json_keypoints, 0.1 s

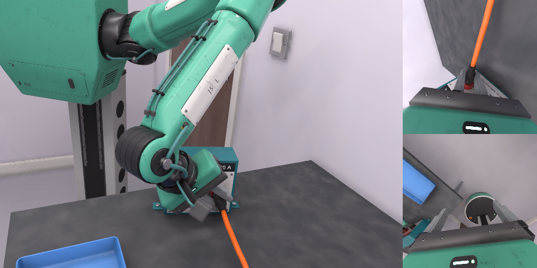R 568 104 236, 0 0 -100, 0 -100 0, 110. L 415 548 62, -55 50 -67, 24 -68 -70, 20. Base. Camera 913 589 430, -89 -16 -43, -21 97 8
{"right": {"points": [568.3, 103.8, 356.1, 568.0, 168.6, 236.0, 568.1, 38.6, 236.2]}, "left": {"points": [480.8, 487.7, 141.9, 419.7, 534.2, 47.5, 410.2, 561.5, 75.8]}, "base": [0.0, 0.0, 0.000]}

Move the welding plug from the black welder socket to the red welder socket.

{"right": {"points": [568.5, 103.7, 356.1, 568.3, 168.5, 236.0, 568.3, 38.5, 236.1]}, "left": {"points": [476.0, 501.0, 152.3, 419.1, 535.4, 51.1, 410.3, 560.6, 69.8]}, "base": [0.1, 0.0, 0.000]}
